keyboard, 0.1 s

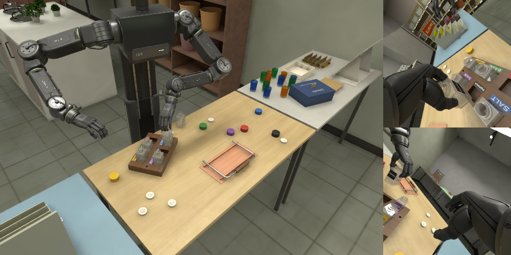R -368 718 860, 47 87 -18, 81 -50 -30, 55, tips 13 6 105, 18 73 106, 3 73 105, -10 73 102, -23 75 92. L -108 791 1021, 6 99 -13, 42 10 90, 38, tips 13 -14 105, 18 -65 105, 3 -64 105, -10 -64 102, -23 -60 92. Base. Camera 970, 1 61 79, 100 -2 0

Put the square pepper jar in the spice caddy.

L> a3 f15 s2 q1 x15 thumb 0 2 1 index 0 -1 0 ring 1 -1 0
